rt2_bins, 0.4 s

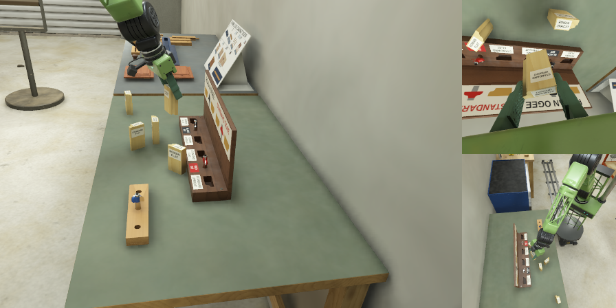R 938 8 198, 40 -16 -90, 38 93 1, 51. Camera 136 -707 601, 74 45 -49, 55 -83 7

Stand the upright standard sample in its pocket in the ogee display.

0 96 60 128 128 128 97 155
